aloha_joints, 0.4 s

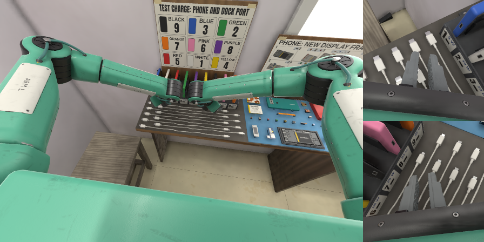R joints 90 12 -116 90 -119 95 -43, 638 -106 82, 37 -55 -75, -81 -58 2, 15. L joints 92 26 -118 99 -124 91 -48, 635 220 81, 37 55 -75, 80 -60 -4, 15. Torso joints 651. Base. Camera 129 11 632, 58 8 -81, 14 -99 0
[1.600, 0.460, -2.065, 1.721, -2.167, 1.592, -0.831, 0.14, 1.568, 0.206, -2.019, 1.563, -2.077, 1.656, -0.745, 0.14, 0.651, 0.000, 0.000, 0.000]

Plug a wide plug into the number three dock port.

[1.563, 0.425, -2.080, 1.674, -2.206, 1.628, -0.727, 0.14, 1.536, 0.170, -2.046, 1.510, -2.108, 1.688, -0.666, 0.14, 0.651, 0.000, 0.000, 0.000]
